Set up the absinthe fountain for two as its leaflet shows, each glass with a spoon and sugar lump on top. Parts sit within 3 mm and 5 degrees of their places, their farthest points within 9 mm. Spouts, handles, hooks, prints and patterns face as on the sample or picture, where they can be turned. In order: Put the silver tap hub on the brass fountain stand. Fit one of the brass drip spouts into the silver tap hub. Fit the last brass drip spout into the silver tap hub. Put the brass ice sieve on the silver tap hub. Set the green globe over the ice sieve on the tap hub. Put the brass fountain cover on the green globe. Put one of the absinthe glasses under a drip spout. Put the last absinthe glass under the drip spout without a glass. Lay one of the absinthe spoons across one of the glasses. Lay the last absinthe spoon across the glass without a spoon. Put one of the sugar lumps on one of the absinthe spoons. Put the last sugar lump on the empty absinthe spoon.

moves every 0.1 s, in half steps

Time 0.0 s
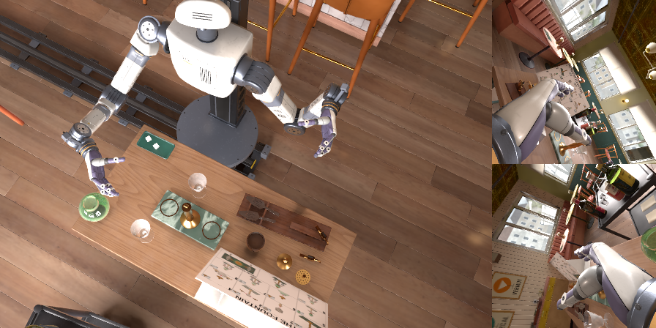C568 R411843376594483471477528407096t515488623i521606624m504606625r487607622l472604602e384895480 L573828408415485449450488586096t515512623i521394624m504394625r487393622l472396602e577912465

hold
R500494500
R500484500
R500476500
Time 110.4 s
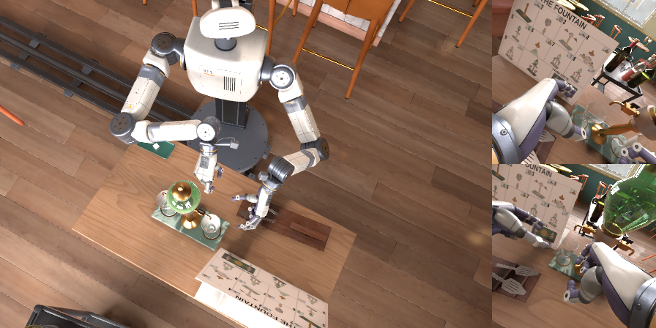C568 R495873379527595483459495409024t516520606i516574607m506543573r490540565l479539559e414853425 L516867353417555491476478595085t515503624i524403626m506403625r490460565l479461559e592893424

R581574462511490524500 L569440515536510511500
R581576460511490524500 L569440515538510512500
R581574462512488522500e598482482 L569442513536510511500
R581574462512488522500e604480488 L569442513536510513500e530444484
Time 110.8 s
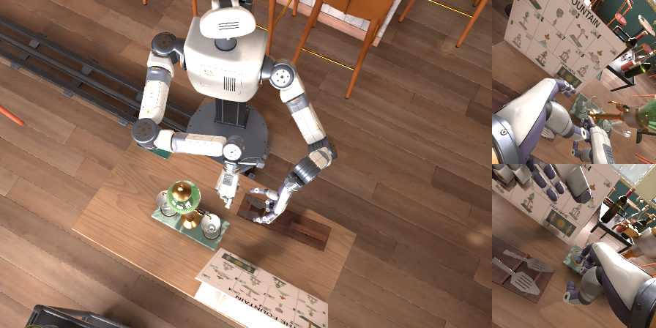C568 R509886372512599492466497406026t516519606i516576608m506543574r490540566l479539559e434851420 L528856356413549508484455588085t515503624i524403626m506403625r490460566l479461559e597883419

R576568463510490522500e608494495 L569442515536510513500e552426495
R573564468509492519500e607510505 L569442515536510511500e563416505
R559552472508492515500e591516511 L569442515536510511500e560414510
R541538481505494510500e567520512 L567442514538510514500e551416511
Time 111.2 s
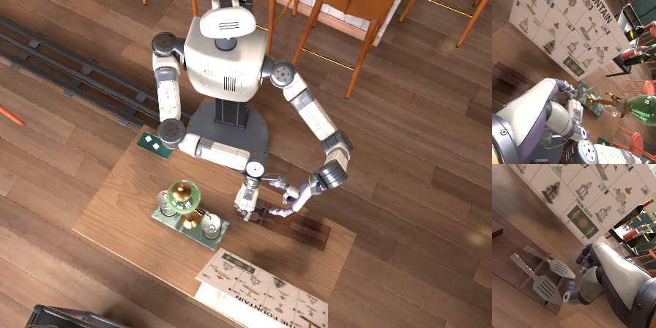C568 R525901365496600501473499404026t516519606i516576608m506543574r490540566l479539559e456851420 L544842360410535528495431572085t515503624i524403626m506403625r490460566l479461559e609867419

R524524489503496505500 L565444514536508513500e542422513
L560450514533508510500e527436508
R502502499500500500500 L548458513527506508500e516448503
L533470508519506506500e506466500
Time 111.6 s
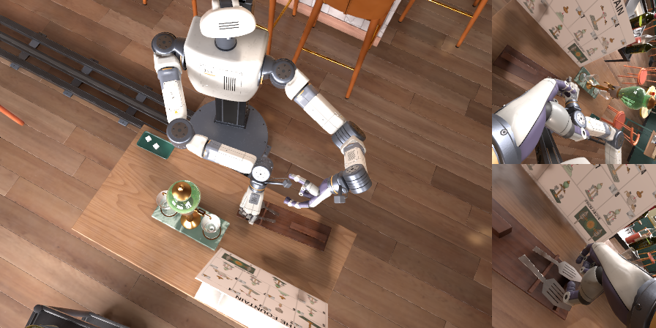C568 R528904363493600502475500403026t516519606i516576608m506543574r490540566l479539559e461853421 L556831363410520539505416554085t515503624i524403626m506403625r490460566l479461559e615854421

L520484504511504505500e502482499
Le502494501
hold
L500500500
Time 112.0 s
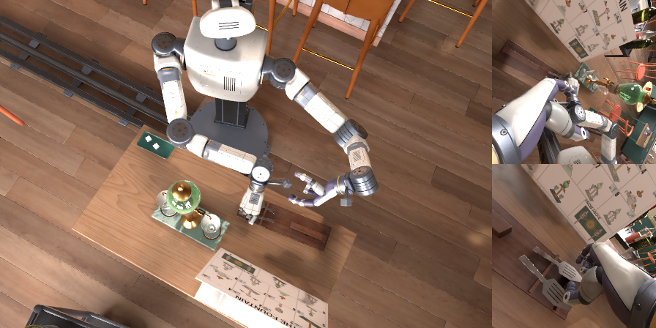C568 R528904363493600502475500403026t516519606i516576608m506543574r490540566l479539559e461853421 L559829364410516541508414550085t515503624i524403626m506403625r490460566l479461559e615851421

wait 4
R501502498 L501500498
hold
hold
hold
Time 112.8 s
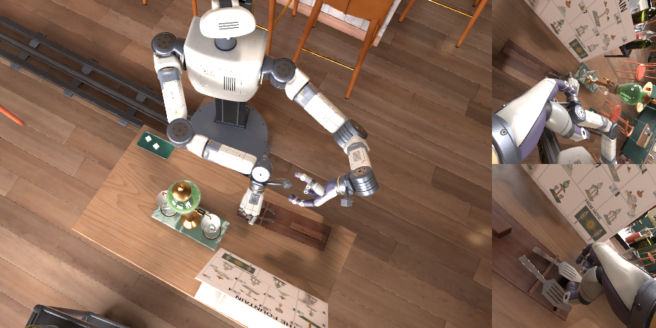C568 R528905363493600502475500403026t516519606i516576608m506543574r490540566l479539559e461853421 L559829364410516541507414550085t515503624i524403626m506403625r490460566l479461559e615851421

L498500499
R494500500500502500500 L492500498 B500500502
R486500498 L485500493500502500500 B500500506
R478500495500504500500 L478500491500504500500 B500500510
R470500495500506500500 L470500489500506500500 B500500514
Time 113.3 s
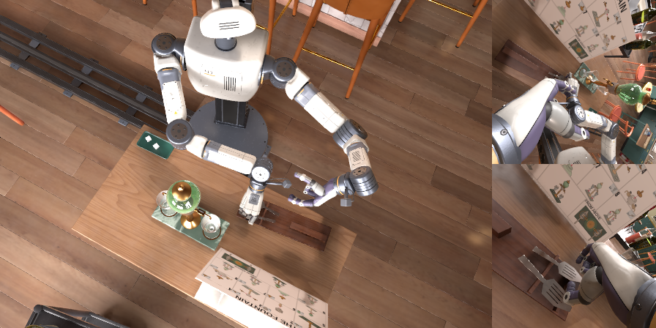C568 R528905363493600502475500403026t516519606i516576608m506543574r490540566l479539559e461854420 L559829364410516541507414550085t515503624i524403626m506403625r490460566l479461559e615851421

R464500493500508500500 L465500485500508500500 B500500517
R458500493500508500500 L459500483500508500500 B500500519
R458500493500508500500 L457500483500508500500 B500500520
R456500493500508500500 L457500485500508500500 B500500521
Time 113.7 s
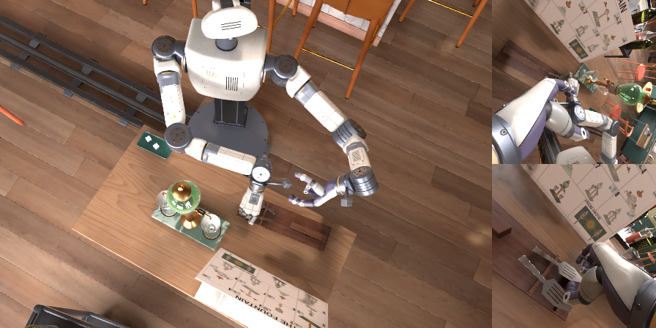C568 R528905363493600502475500403026t516519606i516576608m506543574r490540566l479539559e459854416 L559829364410516541507414550085t515503624i524403626m506403625r490460566l479461559e614851421

R458500493500508500500 L457500485500508500500 B500500520
R460500494500508500500 L461500484500508500500 B500500518
R466500494500508500500 L467502486500506500500 B500500516
R473500494 L474500490500504500500 B500500513
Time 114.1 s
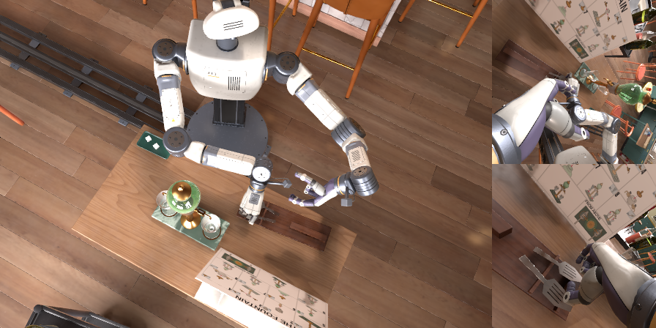C568 R529905363494600502475500403026t516519606i516576608m506543574r490540566l479539559e458855413 L559829364410516541507414550085t515503624i524403626m506403625r490460566l479461559e613850422

R484500497500504500500 L481500492500504500500 B500500509
R490500499 L491500495
R496500499 L494500498
hold
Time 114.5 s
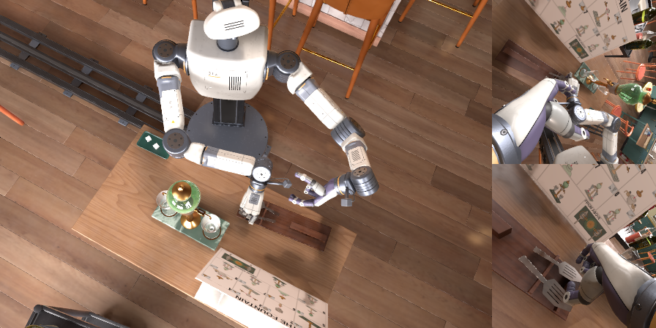C568 R528905363494600502475500403026t516519606i516576608m506543574r490540566l479539559e458855412 L559829364410516541507414550085t515503624i524403626m506403625r490460566l479461559e613850422

hold
L502500501
hold
hold
L500502500t500499500m500501500
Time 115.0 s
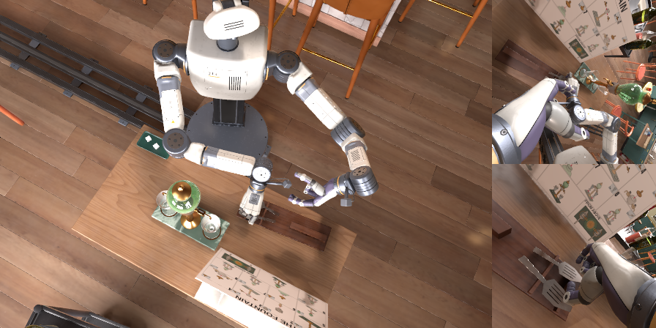C568 R528905363494600502475500403026t516519606i516576608m506543574r490540566l479539559e458855412 L559829364410516541507414550085t515503624i524403626m506403625r490460566l479461559e613850422

R501502498499500496500 L501514496496502499500t500488500i500511500m500512500e506500506
R501506496499500491500 L503528490494504498500e510500509
R500512492496500486500 L503544482490506497500t500489500i500510500m500512500e506508508
R502516488495500482500 L505554478488506498500t500490500i500510500m500512500e505514506
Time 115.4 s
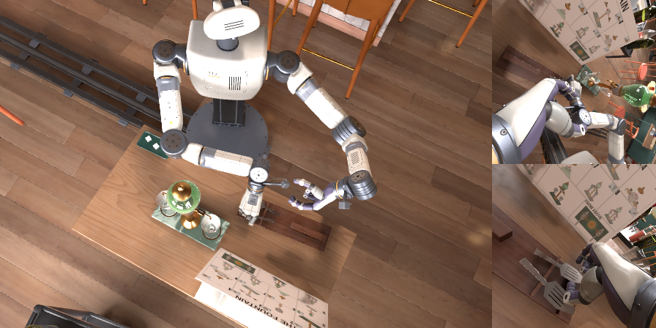C568 R529906362501600500475500403026t516519606i516576608m506543574r490540566l479539559e456857412 L559836361412520543508416554060t515491625i524415626m506417625r490460566l479461559e614850423

R500524487495500482500 L504550480490504499500t500490500i500511500m500512500e501516502
R501530490496500484500 L505536485492502498500t500490500i500511500m500512500
R502528494497500491500 L502518492t500491500i500513500m500512500
R502520499t501505500i501494500 L501506498498502499500t500490500i500512500m500505500
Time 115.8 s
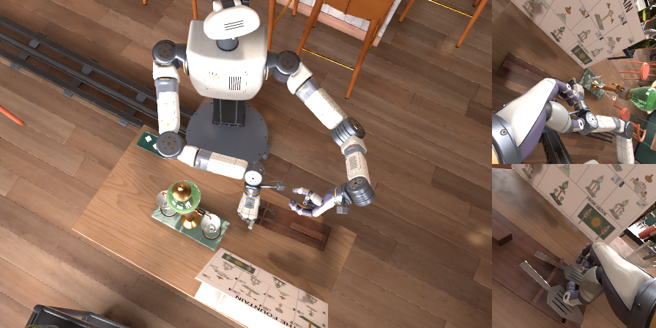C568 R530911360510599497475500403026t516519606i516576608m506543574r490540566l479539559e452861413 L560842359413522544508419558032t515479625i524430626m506432626r490460566l479461559e614853424

R502512499t501511500i501488500 Lt500490500i500507500m500505500
R500510500t501511500i501488500 Lt500498499i500503499m500503499
R500506500i501495500 Lt500495499i499505499m500506499r500499498l500500498
Rt500497499i501498499 Lt500498500i500502500m500501500r500499500l501500500
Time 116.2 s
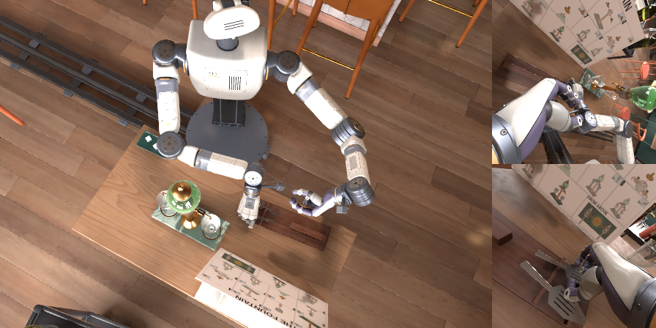C568 R530912360510599497475499403017t517524608i517569609m506543574r490540566l479539559e452862413 L560842359413522544509419558021t515473624i524436625m506436625r490460566l479461559e614853424

Rt500499498i501496497m500500497r500500497l500500498 Lt500494499i500503500m500501500r500500499l500500499
Lt500499500i500498500m500499500r500500501l500500501
Rt500503499i500495499m500500497r500500497l500500497 Li500498500m500499500l500500501
Rt500503500i500496500m500500497r500500497 Lr500500501
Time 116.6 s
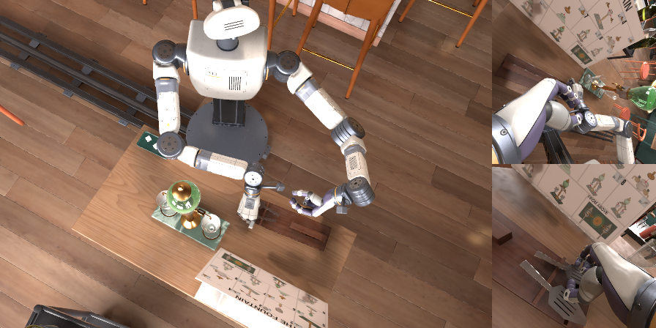C568 R530913360510599497475500403017t517523606i517568607m506543571r490540563l479539557e452862413 L560842359413522544508419558018t515469624i523437625m506436625r490459566l479461559e614853424

Rm500500497r500500497l501500498
Rt500502499m500500497r500500497l501501498
R500494500
R498476501m500500497r500501498l500500498 L500500500
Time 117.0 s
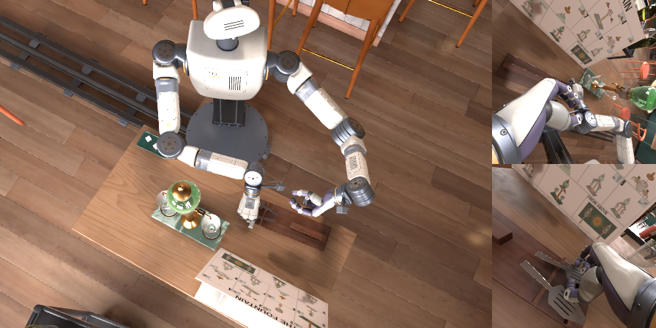C568 R530912360510599497475500403017t517524607i517568608m506543568r490540560l479540554e452862413 L560842359413522544508419558019t515470624i523436625m506436625r490460566l479461560e614853424

R493454504498494501500 L493506502
R483440509492486506500i501495498m500501498r500501498l500501498 L484514510
R470442516487478509500e450466491 L470526516
R463452520484470512500e437464493 L456540522
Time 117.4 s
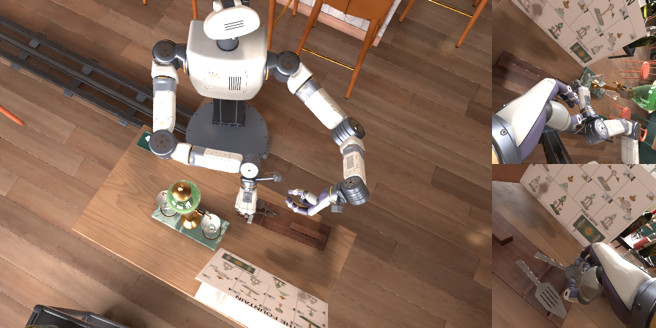C568 R525901362506599491486492401018t517523607i517568608m506544565r490541558l479541552e446857412 L556846361413522544508419558019t515470624i523436625m506436625r490460566l479461560e615855425

R458462523481468513500m500500499r499501499 L441552528
R458464523481468513500 L433560534
R457466525481468513500 L428566537
R458466523481468513500 L429566535
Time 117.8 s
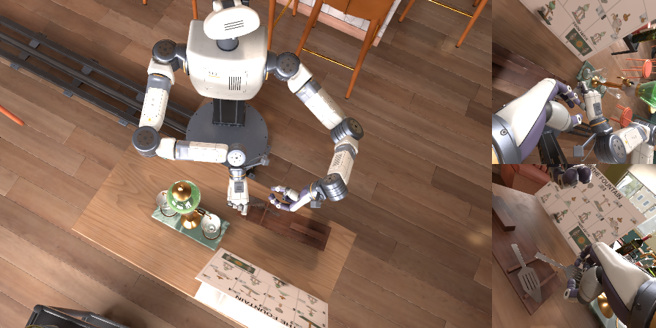C568 R518894366501598480507480402018t517523607i517568608m506544564r490542557l479541552e432851412 L544857367413522544509419558019t515470624i523436625m506436625r490460566l479461560e616864429

R458466523481466513500 L429566535
R458466523483466514500 L429566535
R457464525481468513500e430466518 L433562534
R455464524481468513500e430466523 L441554530
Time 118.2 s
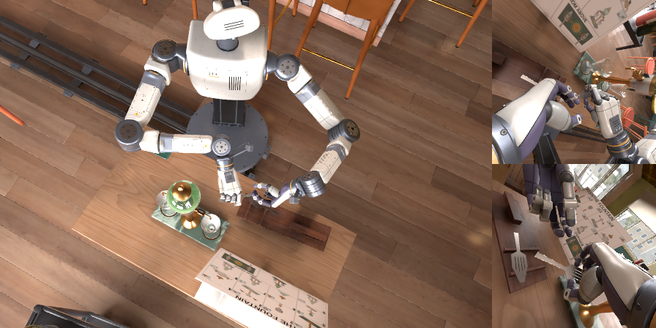C568 R508886371498594465535468412018t517523607i517568608m506544564r490542557l479541552e418846415 L528871375413522544509419558019t515470624i523436625m506436625r490460566l479461560e616872432

R456466522481468513500e431470527 L453542523
R456466522481468513500e427472532 L466530517
R458468523481468513500 L483518509
R462472522484472512500
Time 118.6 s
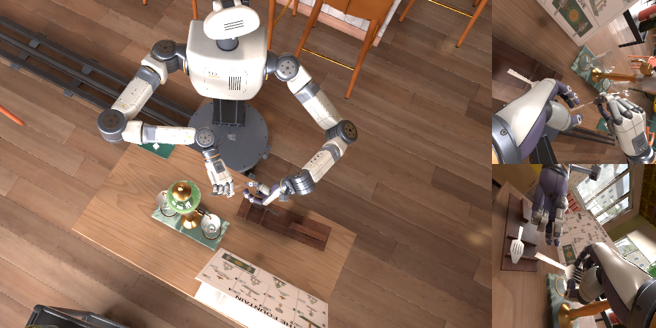C568 R499879375498588452557462427018t517523607i517568608m506544564r490542557l479541552e404840421 L522877378413522544509419558019t515470624i523436625m506436625r490460566l479461560e614875433

R470476516489478509500 L500502500
R480482511492484506500
R488490505494490505500
hold
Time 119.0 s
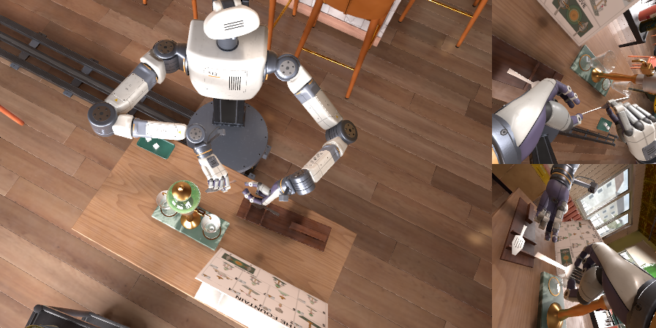C568 R495876377500585447566460436018t517523607i517568608m506544564r490542557l479541552e396837426 L522877378413522544509419558019t515470624i523436625m506436625r490460566l479461560e614875433

hold
L498500499
L487506502495500503500
L475512507493500504500
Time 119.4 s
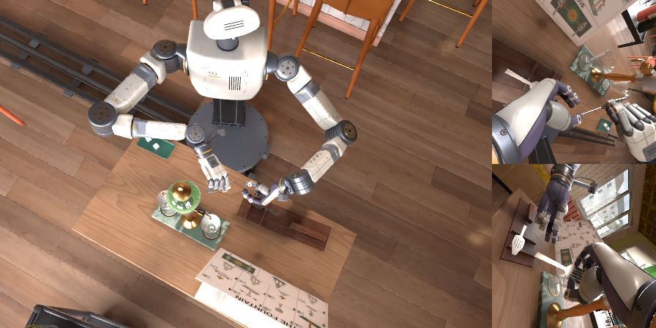C568 R495876377500585447566460436018t517523607i517568608m506544564r490542557l479541552e396837426 L520878378413522544509420559019t515470624i523436625m506436625r490460566l479461560e614876433

L460518513492502506500
L451518516492502506500
L453518517493502504500
L462512516495500503500
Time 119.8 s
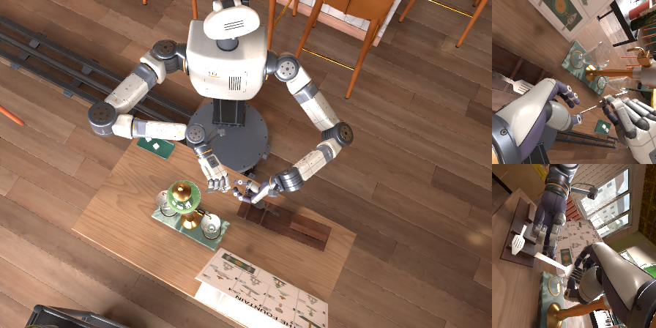C568 R495876377500585447565461436018t517523607i517568608m506544564r490542557l479541552e396837426 L511881381413522544513424563019t515470624i523436625m506436625r490460566l479461560e611880434

L473506513
L482504511t500496500i500505500m500504500
L488504507
L491504503i500505500m500504500
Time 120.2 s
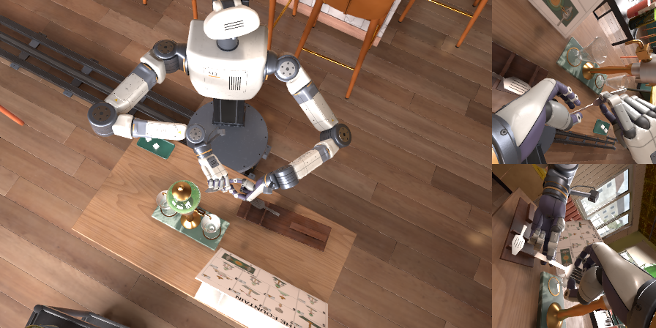C568 R495876377500585447565461436018t517523607i517568608m506544564r490542557l479541552e396837426 L508882383412522543513424564012t516466624i524440625m506439625r490460566l479461560e610881433

Lt500497500i500505500m500504500
Lt499497500i500505500m500504500
Lt499497500i500506500m500504500
Lt500497500i500506500m500505500
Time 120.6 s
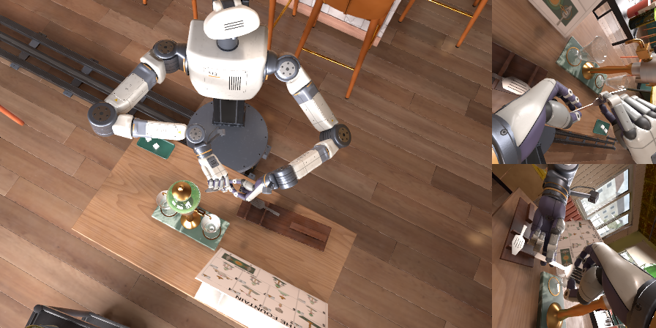C568 R495876377500585447565461436018t517523607i517568608m506544564r490542557l479541552e396837426 L507882383412522543513424564004t515464624i524445626m506443625r490460566l479461560e610882433

Lt500496500m500505500
Lt500496500m500505500
Lt500497499i499503498m500500499
Lt501492497i498506498m500502498r500500498l500499498
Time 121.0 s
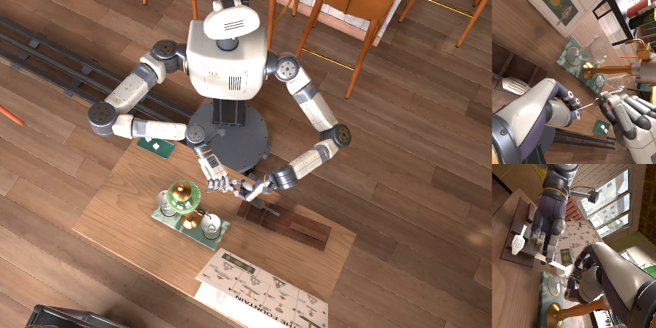C568 R495876377500585447565461436018t517523607i517568608m506544564r490542557l479541552e396837426 L507882383412522543513424564000t515462624i524448626m506447625r490460566l479461560e610882433

Lt502487495i498508497m500504497r500500497l501500497
Rt500501499i500497499 Ll501500497
Rt499500500i500499500 Lt501487495i498509496m500505497r500500497l501499497
Rt500498500i500502500 Lm499505498r500500497l501500498
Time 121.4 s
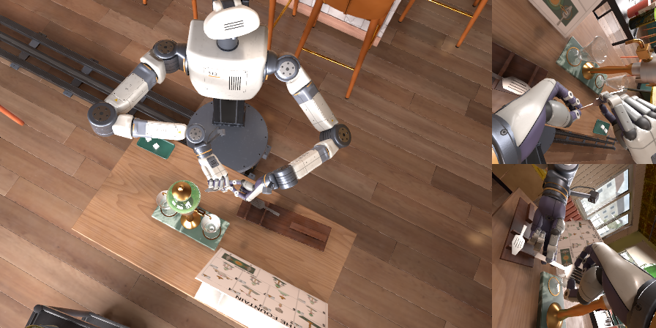C568 R495876377500585447565460436018t517523607i517568608m506544564r490542557l479541552e396837426 L507882383412522543513424564000t515461624i524449626m507448624r490460563l479461556e610882433

Rt499495500i500505500 Lr500500497l500500498
Rt499493500i499509500m500500502r500500502l500499502 Lr500500497l500500498
Rt499497500i499506500m500499506
Ri499503499m500499507r500499506l501498505 Lr500499497l500499498
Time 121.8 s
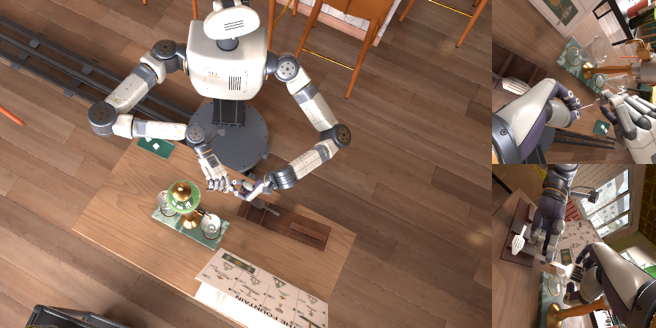C568 R495876377500585447565460436027t516518607i516576608m506543568r490542559l478540554e396837426 L507882383412522543513424564000t515461624i524449625m506448625r490460559l479460553e610882433

Rm500500506l501499504
R501494504m500500504r500500504l500499504
R498480512501500498500r500500502l500500502 Lr499499499l500499499
R490470520502504494500r500500502l500500502
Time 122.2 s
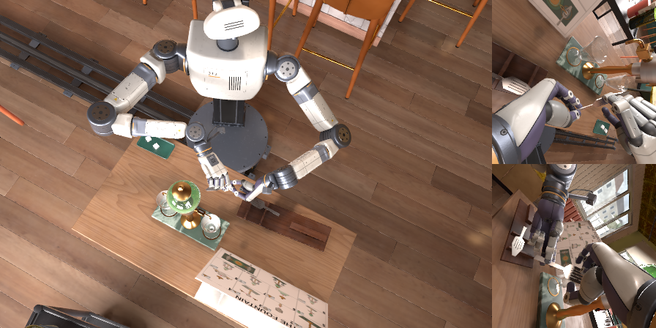C568 R495873378500585448565460435026t516518607i516576607m506543573r490541564l478539559e395836426 L507882383412521543513424564000t515461624i524449625m506448625r490458557l478459552e610882433

R475470522507510485500
R461480517509516478500e459500531 L493498502504498501500r500499499
R451494510511518472500r500499501 L482498503508496500500
R448502507511520470500 L467496507515492500500
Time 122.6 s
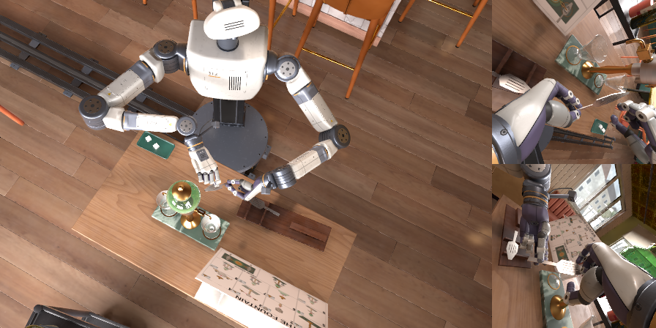C568 R487870382509588453550455426026t516518607i516576607m506543574r490540566l478539560e388837432 L505882384412520542512422561000t515461624i524449625m506448625r490458556l478459551e609882432

R446506505512520468500 L451494510521488500500e476496476
R447504503512520468500 L438494512527486500500
R447504503514520469500 L427492513532484499500
R449500503513522471500 L423492514535482500500
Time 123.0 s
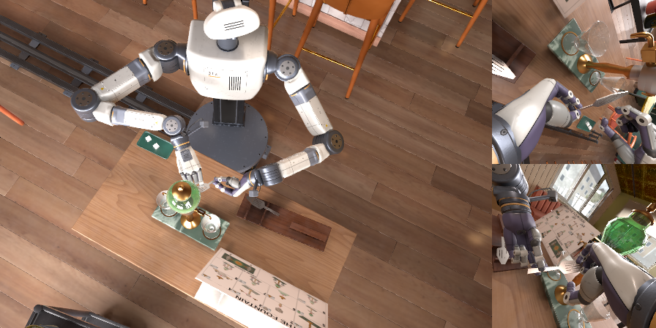C568 R477871383522588458528453416026t516518607i516576607m506543574r490540566l478539560e378843443 L491880386407512536506411545000t515461624i524449625m506448625r490458556l478459551e602882427

R451496502511520470500 L422492516535482500500
R454494501511520470500 L424492515534482500500
R456490499512520468500 L422492516534482500500
R457486495512522468500 L422492516535480500500
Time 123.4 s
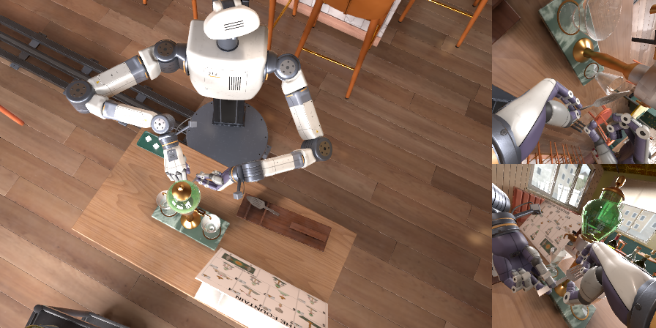C568 R468869383536585461505457410026t516518607i516576607m506543574r490540566l478539560e372845453 L475878389403504526502403522000t515461624i524449625m506448625r490458556l478459551e590883421

R460484494511520470500e483494537 L422492516535480500500
R462480493511520470500 L426496503532484499500
R465474491511520470500 L432504483525488499500
R467470490512520468500 L444508470516490501500
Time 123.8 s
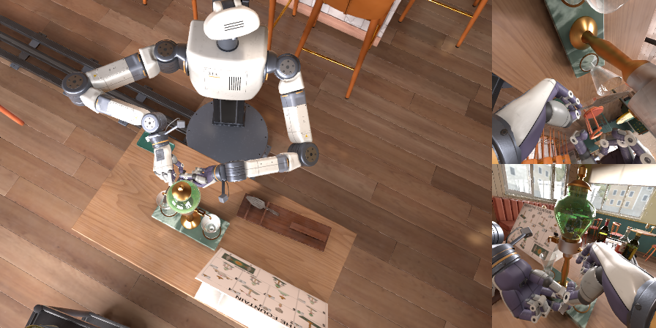C568 R461864381548579462483465408026t516518607i516576607m506543574r490540566l478539560e368845460 L460878388401500516500400502000t515461624i524449625m506448625r490458556l478459551e577884416

R468468488512520468500 L464512468
R471466487514520469500 L482508476
R472462487513520471500 L495504488500500500500
R473460486511522470500
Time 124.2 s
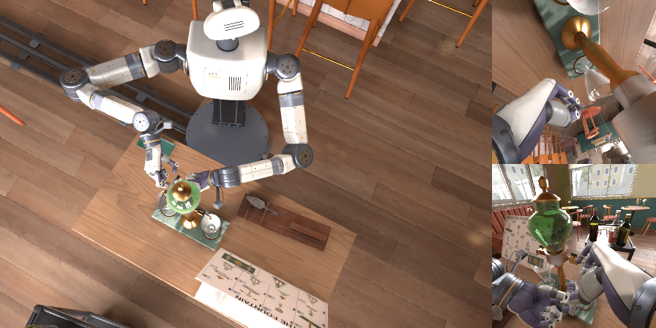C568 R455857379559570460464480409026t516518607i516576607m506543574r490540566l478539560e366843464 L457879384401500514500400500000t515461624i524449625m506448625r490458556l478459551e571884414

R472460487511522470500
R475462486511520470500 L500500500
R479466487510518474500
R482474490509514478500
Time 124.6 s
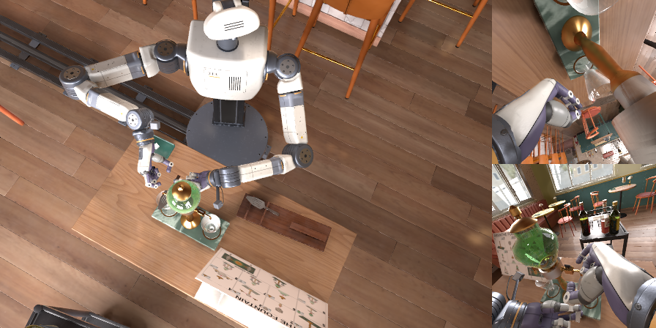C568 R450849376567561457449495414026t516518607i516576607m506543574r490540566l478539560e366842466 L457879384401500514500400500000t515461624i524449625m506448625r490458556l478459551e572884414

R487480494505510483500
R493488496503506490500
hold
hold
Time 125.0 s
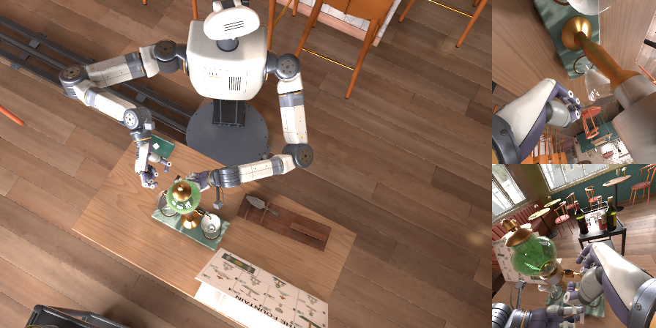C568 R449846375569557455445500416026t516518607i516576607m506543574r490540566l478539560e365842466 L457879384401500514500400500000t515461624i524449625m506448625r490458556l478459551e572884414

hold
L500500500499500496500
L501498498500500494500
L501498498500500492500
L502500501500498492500
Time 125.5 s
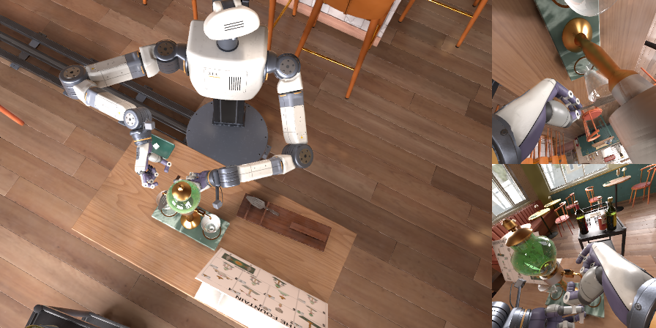C568 R449847375569557455445500416026t516518607i516576607m506543574r490540566l478539560e365842466 L457879383401503514496400500000t515461624i524449625m506448625r490458556l478459551e571882413

L502500501499498491500
L502500499498500493500
L501504498500500494500
R498500499 L500512500499500496500
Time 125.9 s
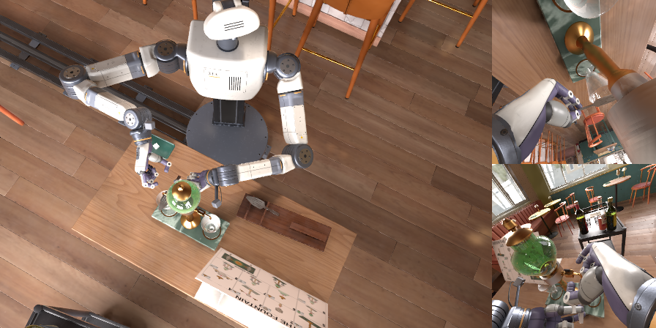C568 R449847375569557455445500416026t516518607i516576607m506543574r490540566l478539560e365842466 L457880383401509513491400500000t515461624i524449625m506448625r490458556l478459551e571880412

L499516502t503487496i497509497
L499516502
L500510500
hold
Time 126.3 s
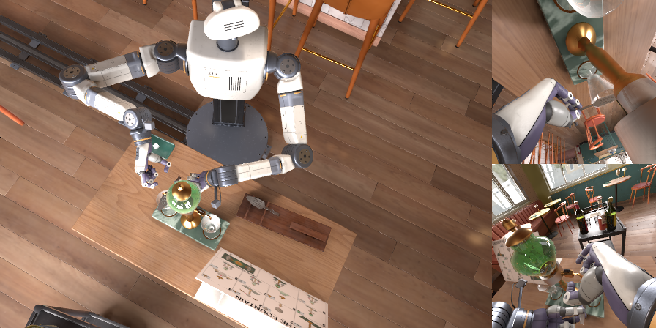C568 R449847375569557455445500416026t516518607i516576607m506543574r490540566l478539560e365842466 L457883384401510513490400501000t515461624i524449626m506448625r490458556l478459551e571881413

hold
hold
Lt501493498i499505498m500502499
Lt500500499i500501500m500501500
Lt500502500i500498500m500498500
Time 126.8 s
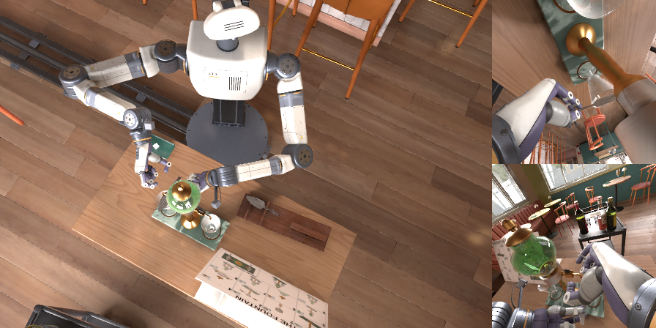C568 R449847375569557455445500416026t516518607i516576607m506543574r490540566l478539560e365842466 L457883383401510513490400501000t515462624i524449626m506448625r490458556l478459551e571882413

Lt500504500i500494501m500496500
Lt500510500i500487500m500488500r500501502l500501502
Lt500509500i499485500m500490500r500501504l500501504
Lt500504500i500491499l500501503
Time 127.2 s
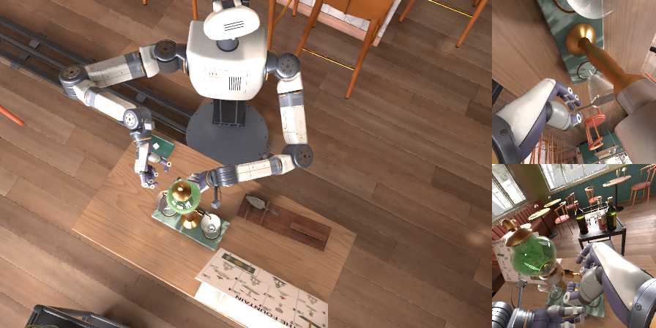C568 R449847375569557455445500416026t516518607i516576607m506543574r490540566l478539560e365842466 L457883383401510513490400501017t515470624i524438626m506438625r490459558l478459553e571881413

Li500498499r500501506l501502503
R508504502501500502500 L509500499l501502503
R520510508503500505500e505494483 L526498497m501500501r500501505l501501503
R541518515507500511500e516492461 L548494494i500501500r500500502
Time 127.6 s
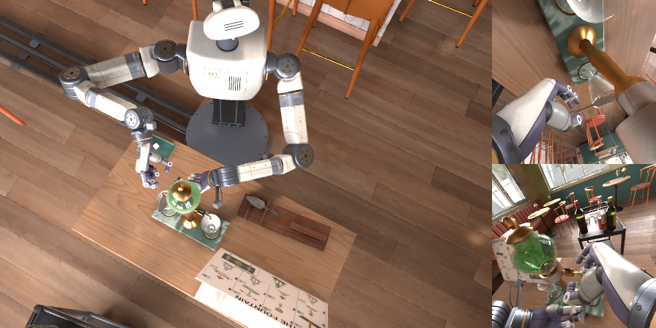C568 R450848376568559456445500416026t516518607i516576607m506543574r490540566l478539560e366841465 L459883383401510513490400501020t515470624i524435625m506436625r490460564l479461557e572881413

R564528522509498517500e529490440 L568490489r500500502l500500502
R580538525514498523500e545490413 L582484485498502501500
R591546524515498526500e561490397 L591478484496504501500l500500501
R599550520517500526500e579486386 L593470482493506502500
